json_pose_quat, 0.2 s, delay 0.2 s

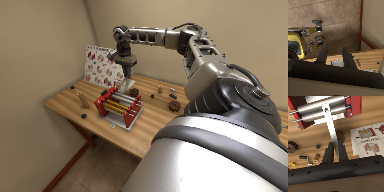R 474 -404 1031, 0 -1 -100, 98 21 0, 13. L 360 215 1267, 0 0 -100, 98 -17 0, 37. Base. Head -52 42. Camera 91 -66 1322, 45 -59 -67, -79 -61 0
{"right": {"position": [0.474, -0.404, 1.031], "rotation": [0.001, 0.627, 0.779, -0.003], "gripper": 0.013}, "left": {"position": [0.360, 0.215, 1.267], "rotation": [0.000, 0.766, 0.643, 0.001], "gripper": 0.037}, "base": [0.000, 0.000, 0.000], "head": [-0.915, 0.735]}

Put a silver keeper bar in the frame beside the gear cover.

{"right": {"position": [0.500, -0.300, 1.028], "rotation": [0.000, 0.627, 0.779, 0.000], "gripper": 0.000}, "head": [-0.913, 0.735]}
